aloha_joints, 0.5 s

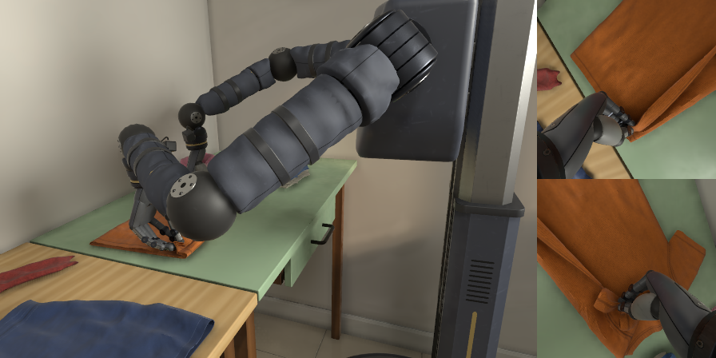R joints 88 16 -114 68 100 -70 28, 537 -95 829, -61 -25 -75, 70 28 -66, 0, tips 17 42 125, 23 54 127, 8 52 126, -12 47 122, -28 49 109. L joints 49 34 -52 89 59 -102 42, 484 192 828, -66 -1 -75, -75 0 66, 0, tips 13 -40 124, 21 -50 126, 2 -50 125, -13 -48 122, -28 -49 109. Torso joints 685. Base. Camera 35 823 1201, 33 -89 -31, -94 -34 -4
[0.849, 0.596, -0.916, 1.549, 1.036, -1.778, 0.729, 0.00, 0.013, -0.040, 0.124, 0.021, -0.050, 0.126, 0.002, -0.050, 0.125, -0.013, -0.048, 0.122, -0.028, -0.049, 0.109, 1.536, 0.282, -1.989, 1.188, 1.743, -1.225, 0.485, 0.00, 0.017, 0.042, 0.125, 0.023, 0.054, 0.127, 0.008, 0.052, 0.126, -0.012, 0.047, 0.122, -0.028, 0.049, 0.109, 0.685, 0.000, 0.000, 0.000]

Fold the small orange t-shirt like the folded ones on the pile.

[0.841, 0.616, -0.909, 1.602, 1.005, -1.749, 0.747, 0.31, 0.015, -0.025, 0.124, 0.021, -0.069, 0.125, 0.004, -0.069, 0.125, -0.013, -0.068, 0.122, -0.028, -0.070, 0.109, 1.571, 0.308, -2.014, 1.252, 1.724, -1.153, 0.523, 0.31, 0.014, 0.024, 0.124, 0.021, 0.069, 0.126, 0.004, 0.069, 0.125, -0.013, 0.068, 0.122, -0.028, 0.070, 0.109, 0.684, 0.000, 0.000, 0.000]
